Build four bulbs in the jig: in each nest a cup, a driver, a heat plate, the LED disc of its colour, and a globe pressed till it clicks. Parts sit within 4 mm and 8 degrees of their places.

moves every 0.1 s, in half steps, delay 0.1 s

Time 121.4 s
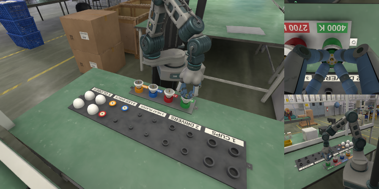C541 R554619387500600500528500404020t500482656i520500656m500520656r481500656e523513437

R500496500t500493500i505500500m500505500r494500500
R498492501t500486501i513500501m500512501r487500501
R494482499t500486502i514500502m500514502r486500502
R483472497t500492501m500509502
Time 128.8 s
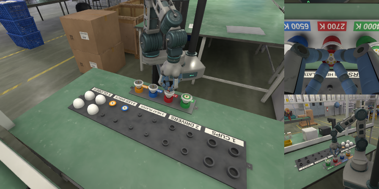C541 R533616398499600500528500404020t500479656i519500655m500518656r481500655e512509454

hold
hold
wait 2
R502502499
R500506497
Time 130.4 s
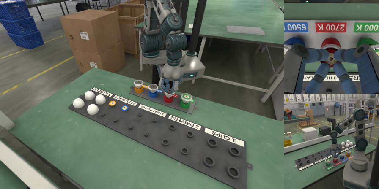C541 R533619398500600500528500404020t500479656i519500655m500518656r481500655e513509451

R500494500t500490501i510500501m500511501r490500501
R500490500t500488502i513500502m500515502r486500502
R497482500i512500503
R488472497
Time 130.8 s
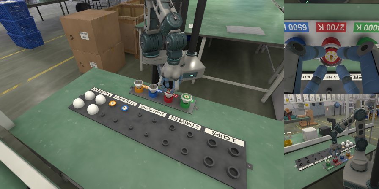C541 R533618398500600500528500404040t500470657i529500656m500529657r471500657e513509452

R461470491r498500501
R436476482i501500500
R414490476
R401500473
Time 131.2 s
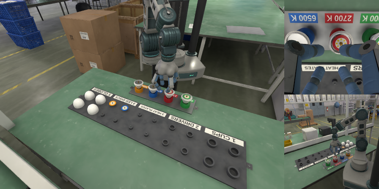C541 R523612395500600500528500404047t500468657i533500658m500533657r467500658e511509456

R396508472
R397512473e481514474
R397516473
R397518473
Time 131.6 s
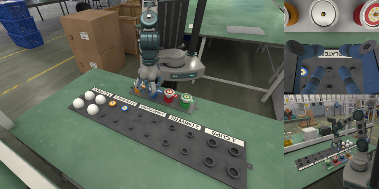C541 R498614389501600500528500404047t500467657i533500657m500533657r467500658e506512450

R397522470
R401528473
R408536475
R419544477
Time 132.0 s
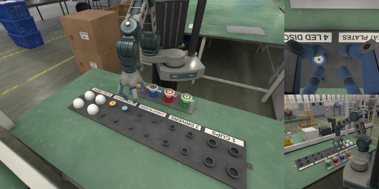C541 R479619384501600500528500404047t500467657i533500657m500533657r467500658e501515442

R447546484
R474542492
R492524496
R499508498
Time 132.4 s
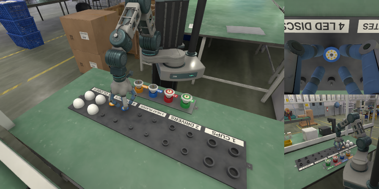C541 R469628381501600500528500404047t500467657i533500657m500533657r467500658e494520434

hold
hold
R503512500t500505500i495500500m500495500r506500500
R503522500
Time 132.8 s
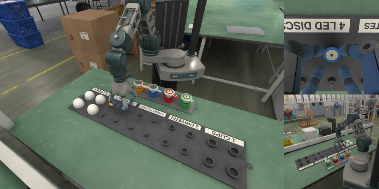C541 R469629381500600500528500404047t500468657i533500657m500533657r467500658e494520434

R502524499t500505500i495500500m500495500r506500500
R500520500t500505500i495500500m500495500r506500500
Rt500505500i495500500m500495500r506500500
Rt500505500i495500500m500495500r506500500
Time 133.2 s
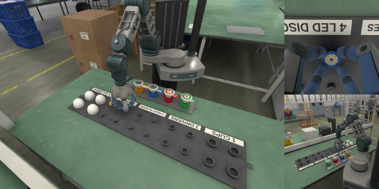C541 R470633381500600500528500404033t500475658i527500657m500527657r475500658e493522432

Rt500501499i499500499m500498499r502500499
Rt500503498i494500497m500494497r507500496
Rt500503498i494500497m500494497r508500496
Rt500505499i493500498m500493498r508500497
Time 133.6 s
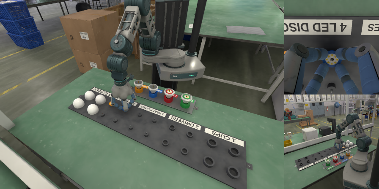C541 R469633381500600500528500404025t500478656i522500656m500522656r480500656e493522432

Rt500504499i494500498m500494498r506500498
Rt500504499i494500498m500494498r507500497
R501504502t500503498i493500497m500493497r508500496
Rt500504498i492500496m500492496r510500495
Rt500505498i490500496m500490496r511500495
Ri490500495m500490495r512500494
hold
Rt500505497
hold
R501498502
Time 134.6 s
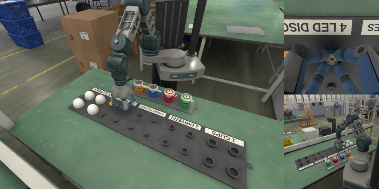C541 R469633381500600500528500404020t500481655i520500655m500520656r481500656e493522432

R501492502
R500484500t500504498i492500496m500492496r509500495
R503478500t500502500i494500498m500494498r507500497e503498515
R503470500
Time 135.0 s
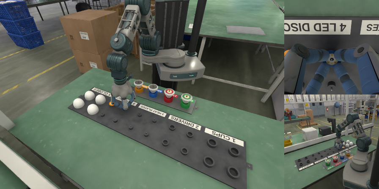C541 R470631381500600500528500404020t500481655i520500655m500520655r481500656e493521432

R506464505t500503499
R523456515m500495497
R542452531i494500497
R561452547
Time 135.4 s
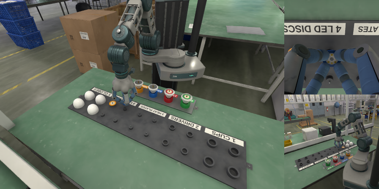C541 R474621385500600500528500404020t500481656i520500656m500519655r481500656e497516441

R573458553m500494497r508500496
R581466558t500504498i492500496m500492497r509500496
R585470560t500505497i490500495m500491496r511500495
R586476561t500506497m500490495
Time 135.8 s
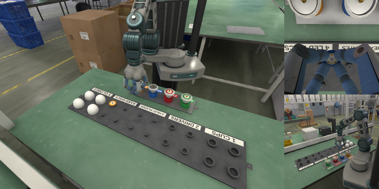C541 R489614395499600499528499404020t500481656i520500656m500519655r481500656e504511453

R586482561
R578496557
R568510550
R546524533
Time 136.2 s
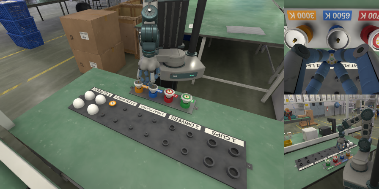C541 R506612408499600499528499404020t500481656i520500656m500519655r481500656e509509468

R524530517
R509522506t500504498i492500496m500492496r509500495
R503508500t500503499i494500497m500495497r507500497
hold
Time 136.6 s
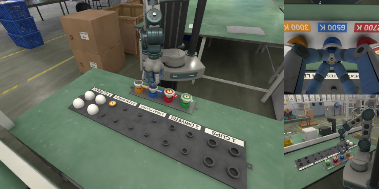C541 R510616411500600500528500404020t500481656i520500656m500519655r481500656e509509470

hold
R499502498m500495498
R500506497
R500508497
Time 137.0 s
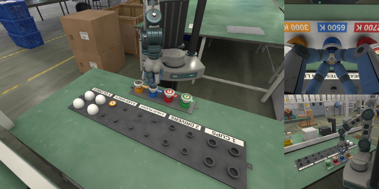C541 R510617411500600500528500404020t500481656i520500656m500519655r481500656e509509469

R500508500
R500508500e508504497
R500508500
R501506502m500494497r508500496
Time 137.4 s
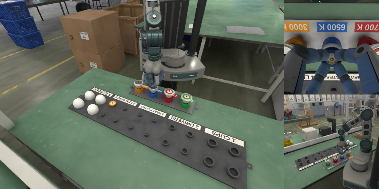C541 R510619411500600500528500404020t500481656i520500656m500519655r481500656e510509468

Rm500495498r507500497
hold
hold
hold
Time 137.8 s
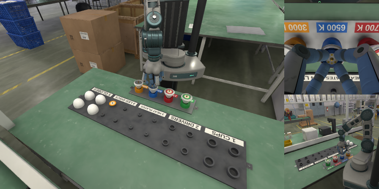C541 R511619411500600500528500404020t500481656i520500656m500519655r481500656e510509467

Rt500501499i496500498m500496498r505500497
R500498500t500495500i503500500m500503500r497500499
R500494500t500489501i510500501m500511501r489500501
R500490500t500487502i513500502m500514502r486500502
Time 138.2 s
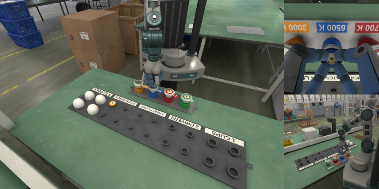C541 R511619411500600500528500404023t500478656i521500655m500520655r480500655e510509468

R497482500
R490474497
R467474489
R443478482
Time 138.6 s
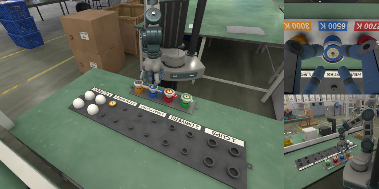C541 R507614410500600500528500404047t500467657i533500657m500533657r468500657e510509470

R422492475
R409504469
R403514469
R403518469
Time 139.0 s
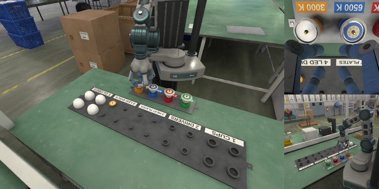C541 R492613404501600500528500404047t500467657i533500657m500533657r467500657e507510465

R403520469
R405522467
R406526469e453530452
R406528469
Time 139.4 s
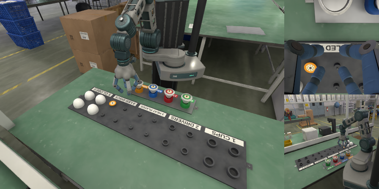C541 R471618398501600500528500404047t500467657i533500657m500533657r467500657e499513454

R410532471
R420536471
R446536480
R470532489
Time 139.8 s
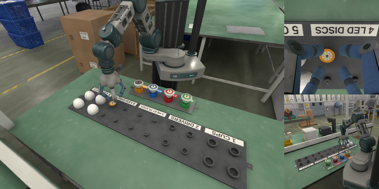C541 R452626392501600500528500404047t500467657i533500657m500533657r467500657e487522442

R489520495
hold
hold
hold
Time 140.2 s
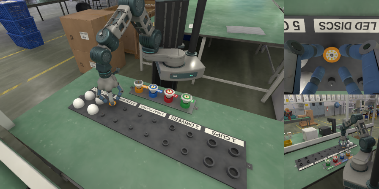C541 R451628391500600500528500404047t500467657i533500657m500533657r467500657e485523441

R500512500t500505500i495500500m500496500r505500500
R500524500
R500526500t500505500i495500500m500496500r505500500
R500520500t500505500i495500500m500496500r505500500
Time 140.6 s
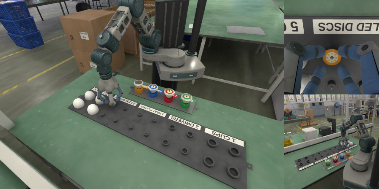C541 R451632392500600500528500404040t500471657i529500657m500530657r471500657e485524440

Rt500505500i495500500m500496500r505500500
Rt500505500i495500500m500496500r505500500
R502500499t500501500i501500500m500496500r499500500
Rt500501500i497500499m500499500r503500499
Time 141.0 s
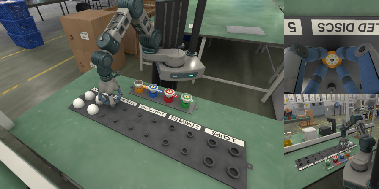C541 R451633392500600500528500404031t500477658i525500658m500526657r475500658e484525439

Rt500505498i491500496m500494497r509500496
hold
Rt500505498m500494498
Rt500503499i495500499m500495499r505500499
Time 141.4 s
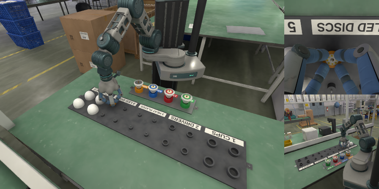C541 R451633391500600500528500404022t500481656i520500655m500521655r480500655e484525439

Rt500503499i494500498m500495499r506500498
Ri493500497m500494498r507500497
Rt500503498i492500496m500493497r509500496
Rt500504498i491500496m500492496
Rt500505498i489500495m500491496r511500495
Rm500490495
hold
R500498500t500505497
R500494500
R500484500
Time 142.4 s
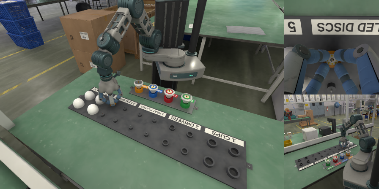C541 R451633391500600500528500404020t500482656i519500656m500521656r481500656e484525439

R501478502
R501472502
R506466505
R520456518
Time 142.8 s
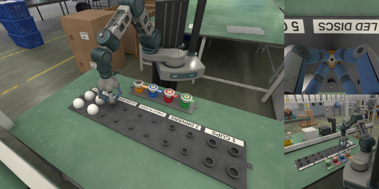C541 R451629392500600500528500404020t500482655i519500656m500520655r481500656e486523441

R538450532
R557450548
R569458559
R576464564
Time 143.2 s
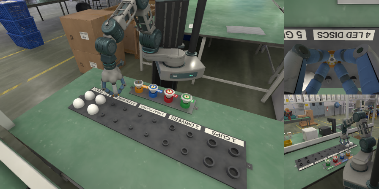C541 R458619398500600500528500404020t500482655i519500656m500520655r481500656e493516450

R578470564
R580476566
R578484567
R574496562
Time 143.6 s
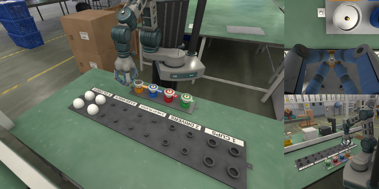C541 R475612412499600499528500404020t500482655i519500656m500520655r481500656e504510467

R565510552
R542524534
R520530518
R506522505
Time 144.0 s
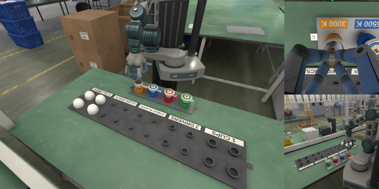C541 R488614423499600499528500404020t500482655i519500656m500520655r481500656e510509479

R503508500
hold
hold
R500500500
R500504500
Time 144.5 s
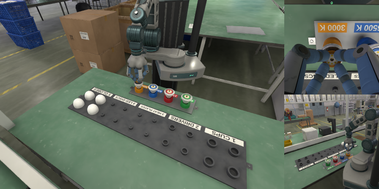C541 R489616423500600500528500404020t500482655i519500656m500520655r481500656e510509478

R502506499
R502508499
R502508499
R500508500
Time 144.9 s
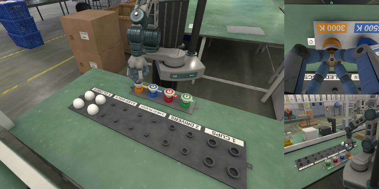C541 R489618423500600500528500404020t500482655i519500656m500520655r481500656e510509476

R500508500
hold
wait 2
R499498498t500502499i493500496m500494497r508500496
Rt500488501i508500500m500509500r492500500
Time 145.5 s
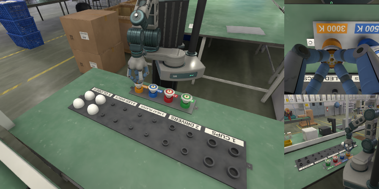C541 R489619423500600500528500404020t500482655i519500656m500520655r481500656e509509476

R500496500t500473503i526500502m500525502r474500502
R500490500t500469502i532500502m500531502r468500502
R496478498m500523502
R486470495i512500500
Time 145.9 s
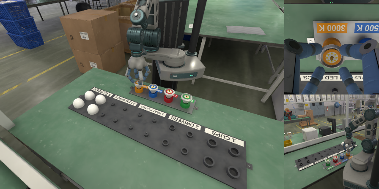C541 R489618423500600500528500404063t500458658i539500657m500540657r461500658e510509476

R459470485
R429476473
R406490462e462512451
R396500459
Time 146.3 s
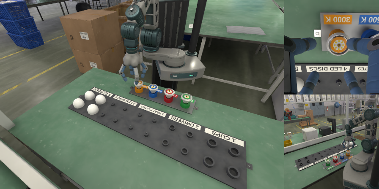C541 R480612420500600500528500404084t500449657i551500657m500551658r449500657e508509475

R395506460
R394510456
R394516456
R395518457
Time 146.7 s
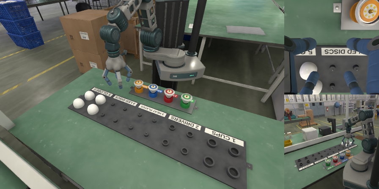C541 R458613411501600500528500404084t500449657i551500657m500551658r449500657e496513461

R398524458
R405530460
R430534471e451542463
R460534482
